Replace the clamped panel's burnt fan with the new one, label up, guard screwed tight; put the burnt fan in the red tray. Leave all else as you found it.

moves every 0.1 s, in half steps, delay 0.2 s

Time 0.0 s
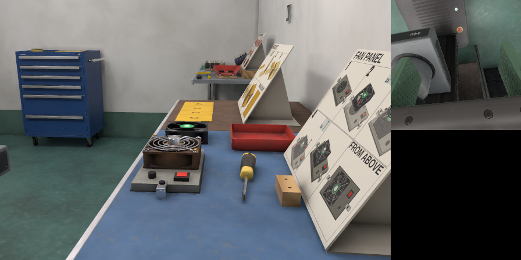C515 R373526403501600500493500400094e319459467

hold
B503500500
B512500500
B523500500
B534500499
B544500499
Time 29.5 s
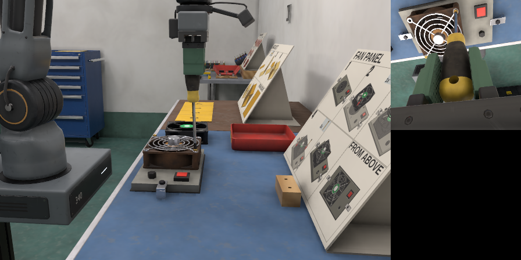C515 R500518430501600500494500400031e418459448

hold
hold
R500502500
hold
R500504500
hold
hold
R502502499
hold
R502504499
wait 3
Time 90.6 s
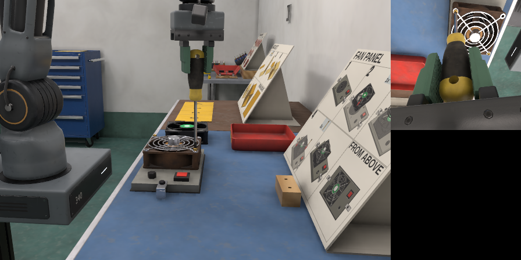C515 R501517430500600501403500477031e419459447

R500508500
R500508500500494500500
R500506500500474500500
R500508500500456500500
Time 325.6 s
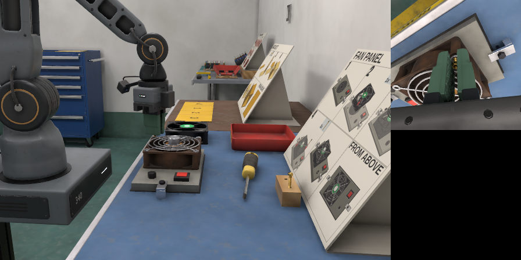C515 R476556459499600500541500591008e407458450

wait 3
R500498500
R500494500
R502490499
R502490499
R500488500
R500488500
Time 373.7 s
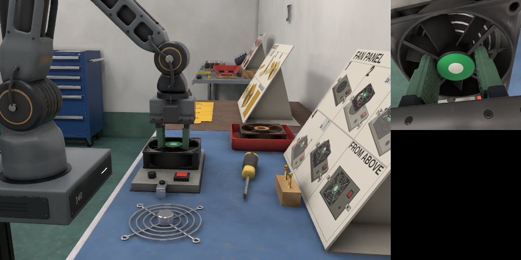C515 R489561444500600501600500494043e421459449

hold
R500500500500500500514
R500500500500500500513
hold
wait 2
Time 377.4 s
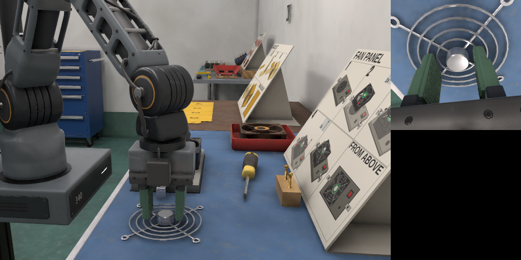C515 R489568380500600501600500494040e437469424

hold
R500502500
R502504499
R503504501
R503502501
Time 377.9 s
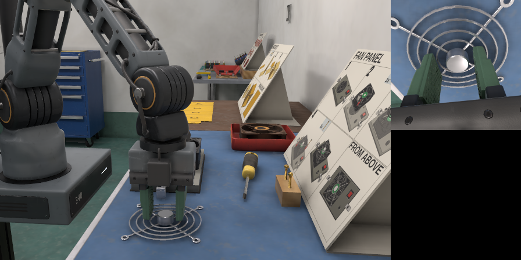C515 R489569380500600501600500494040e437469424

R501502502
R500502500
hold
hold
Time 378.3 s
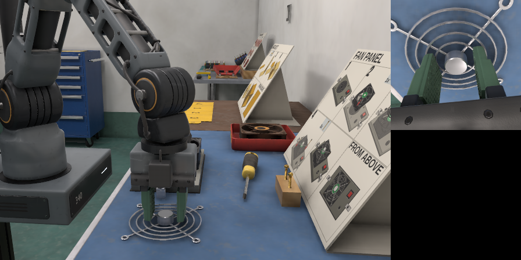C515 R490569381500600501600500494040e437469424

R500500500500500500492
hold
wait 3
R500500500500500500492
hold
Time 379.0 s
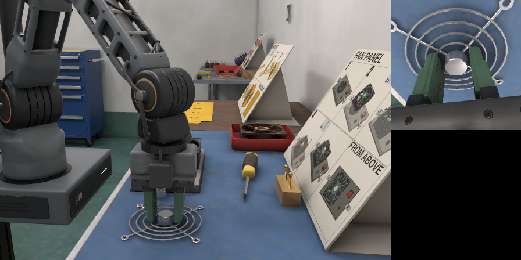C515 R490570381500600501600500494032e437469424

R500500500500500500492
hold
R500500500500500500492
hold
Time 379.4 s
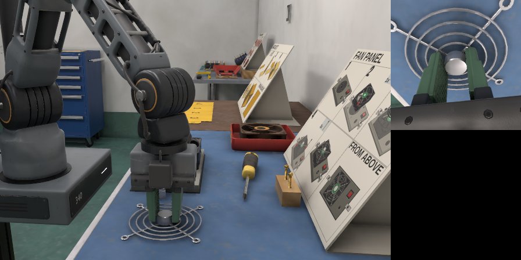C515 R490570381500600501600500494025e437469424

hold
R500484500
R501468502
R501450504
R501440508
R497440520
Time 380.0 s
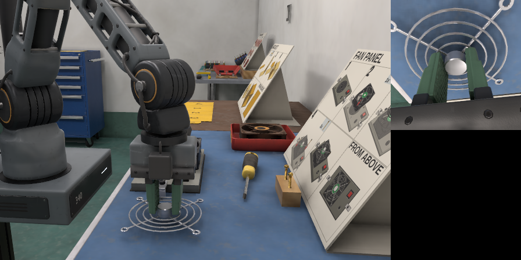C515 R490565381500600501600500494025e436468425

R497448536
R498462550
R501476559
R500488562
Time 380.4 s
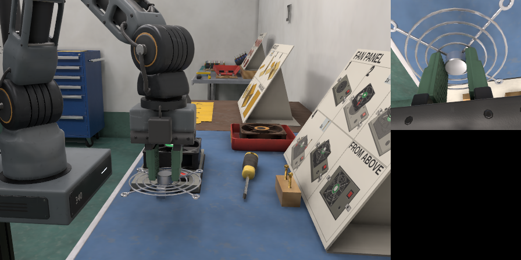C515 R489553386500600501600500494025e431464431

R497494565
R498498567
R501498568
R501498568
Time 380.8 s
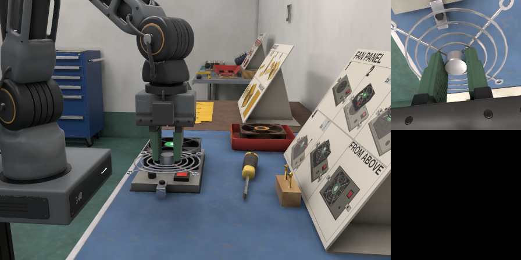C515 R489551400500600500600500494025e426461438

R498498567
R495498566
R496498568
R498498572
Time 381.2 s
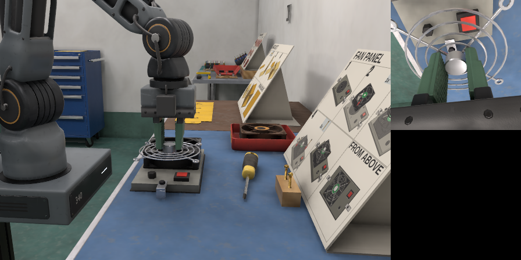C515 R489550415500600500600500494025e421459443

R499500571
R501500568
R502500566
R501508564
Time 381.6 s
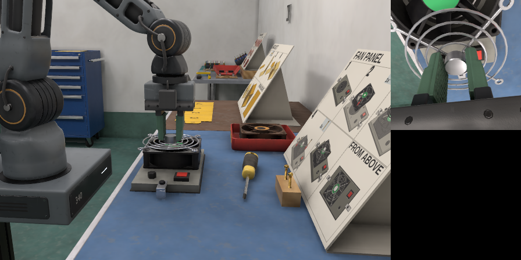C515 R488550430500600500600500494025e417459447

R501516559
R503522542
R504524522
R503514507
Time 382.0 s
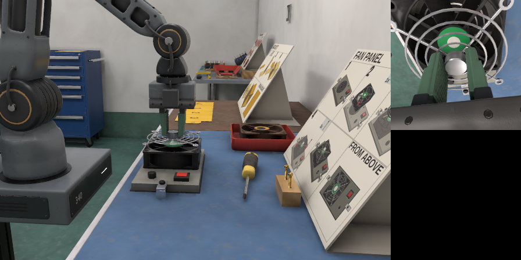C515 R489552443500600500600500494025e416458449

R503504501
hold
hold
hold
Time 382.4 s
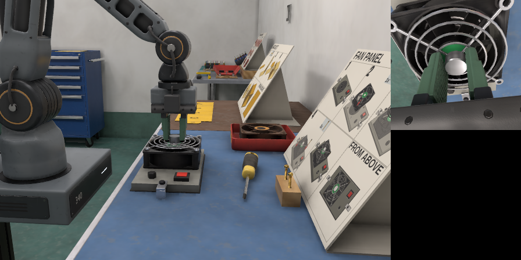C515 R489555445500600501600500494025e419459449

R498502501
R496504500500502500500
hold
hold
hold
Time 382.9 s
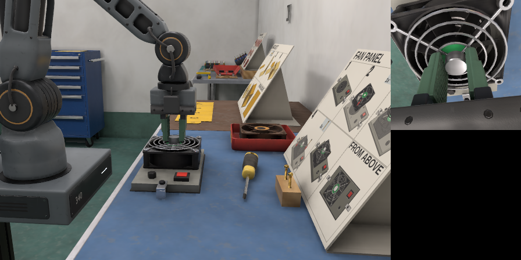C515 R489556445500600501600500493025e419459449

R499500503
R497502503
hold
hold
hold
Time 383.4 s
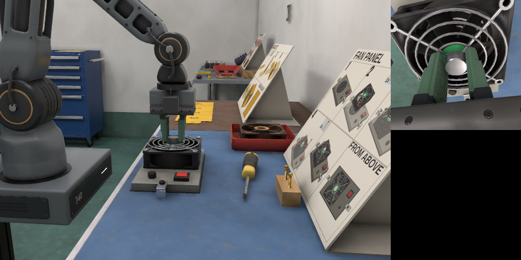C515 R489556445500600501600500493025e418459449

hold
R501500497
hold
hold
hold
R500500500500500500515
R500500500500500500513
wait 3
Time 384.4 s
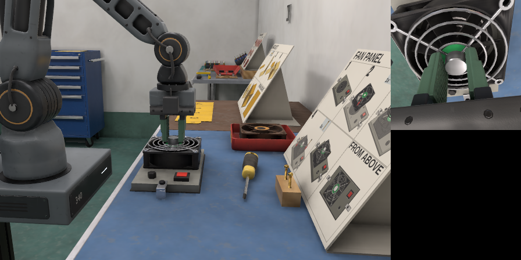C515 R489556445500600501600500493025e418459449

hold
hold
hold
hold
hold
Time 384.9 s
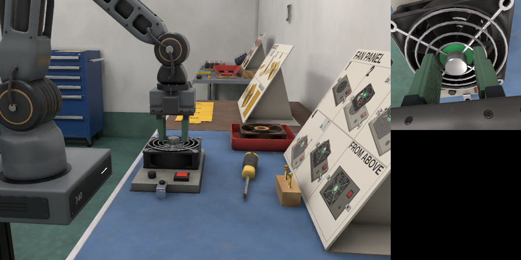C515 R489556445500600501600500493040e418459449

hold
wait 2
R498486501
R501472497
R518466487500498500500
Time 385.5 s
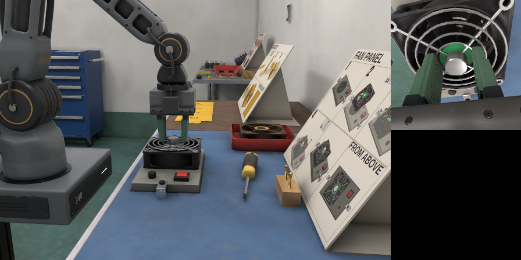C515 R489556445500600501600500493038e418459449

R541470473498494501500
R557480465498494501500
R564490460500494500481
R564500456500494500500
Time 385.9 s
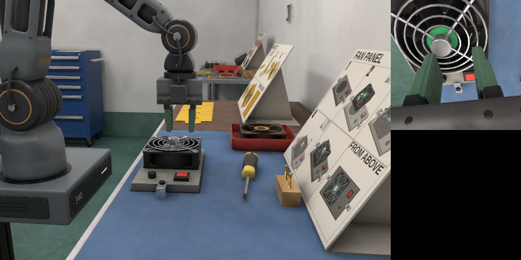C515 R494549441500600500600500496038e419459449

R564506456500494500500
R567506457500492500500
R570504460500492500500
R570504460499494498500
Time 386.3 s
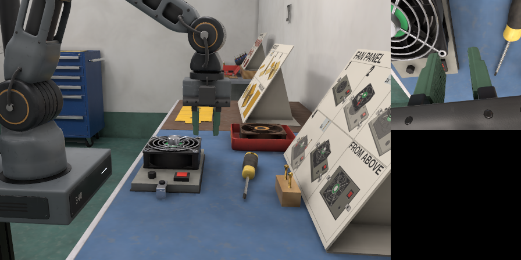C515 R508549432499600501600501500025e432462446

R568506459499494498500
R565504458499494498500
R565504458500494500500
R565504458500494500500
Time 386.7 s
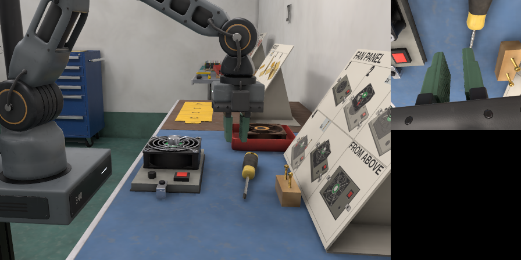C515 R523550423499600501600501506019e445468441

R568508459499494498500
R562516461499496498500
R553526465
R536532476
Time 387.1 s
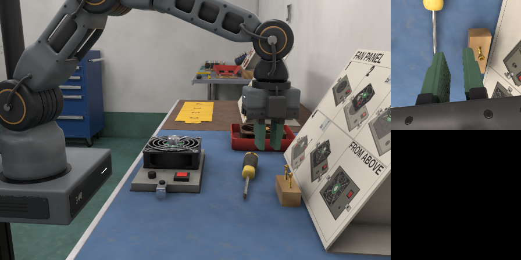C515 R537551414499600501600501510019e457478436

R517530489
R505518496
R502506499
R500500500
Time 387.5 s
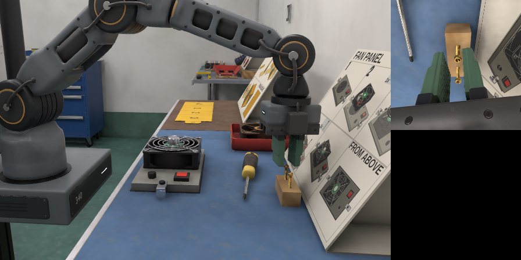C515 R544558410499600501599501510019e465487433

hold
R500500500500500500497
hold
R500502500
R501504502
R503506503
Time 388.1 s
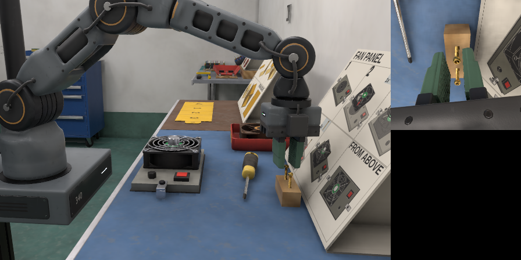C515 R544558410500600501599500510016e465487433

R503506501
R500504500
hold
hold
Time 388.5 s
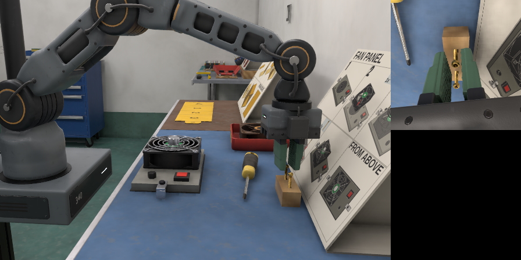C515 R544559410499600501599500510016e465488433

hold
R500500500500500500484
hold
hold
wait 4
